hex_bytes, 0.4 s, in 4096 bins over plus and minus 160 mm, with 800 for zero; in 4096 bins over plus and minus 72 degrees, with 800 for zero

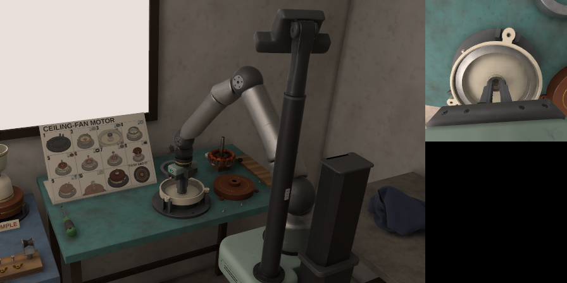R -62 896 1506, 0 100 0, 71 0 70, 14. Camera 1748, 3 41 91, 100 -6 0

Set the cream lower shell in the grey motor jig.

8087F8872800800800BA2
